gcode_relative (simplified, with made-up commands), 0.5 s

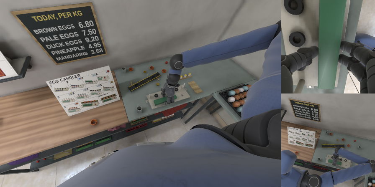R 502 -331 47, 0 0 -100, -100 -9 0, 39, tips 0 -30 176, 15 31 177, -15 31 177. Base. Head -14 56. Camera 124 -25 790, 54 -13 -83, -25 -97 0

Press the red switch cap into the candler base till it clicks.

G91 G1 X22.7 Y-9.8 Z34.0 A0.1 B0.1 C-0.5 S50.5
M100 (thumb) 0.0 -7.0 1.2
M100 (index) 0.0 4.5 1.2
M100 (middle) 0.0 4.5 1.2
